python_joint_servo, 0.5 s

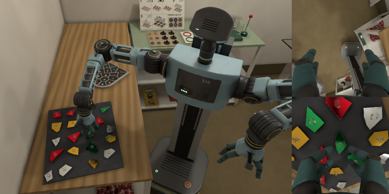R joints 91 92 -106 109 -96 72 105, 393 -452 54, 7 0 -100, -4 100 0, 34, tips 19 -25 130, 19 26 130, -19 26 130, -19 -26 130. L joints -22 130 37 114 -53 83 -48, 405 245 285, 0 0 -100, 0 -100 0, 112, tips 19 66 131, 19 -66 131, -19 -66 131, -19 66 131. Torso joints 672. Base. Camera 919 79 995, -66 -27 -70, -41 91 4
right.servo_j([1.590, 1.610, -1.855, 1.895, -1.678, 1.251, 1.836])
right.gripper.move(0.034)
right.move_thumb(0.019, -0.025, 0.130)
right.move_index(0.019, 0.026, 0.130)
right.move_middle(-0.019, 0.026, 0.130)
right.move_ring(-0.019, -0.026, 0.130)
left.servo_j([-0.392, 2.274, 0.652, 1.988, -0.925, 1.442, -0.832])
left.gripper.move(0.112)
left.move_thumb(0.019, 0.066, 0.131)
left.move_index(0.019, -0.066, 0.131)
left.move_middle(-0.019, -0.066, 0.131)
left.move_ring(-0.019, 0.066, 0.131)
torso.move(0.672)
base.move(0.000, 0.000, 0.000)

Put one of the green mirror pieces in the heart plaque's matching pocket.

right.servo_j([1.575, 1.603, -1.865, 1.888, -1.685, 1.226, 1.839])
right.gripper.move(0.040)
right.move_thumb(0.019, -0.028, 0.131)
right.move_index(0.019, 0.029, 0.131)
right.move_middle(-0.019, 0.029, 0.131)
right.move_ring(-0.019, -0.029, 0.131)
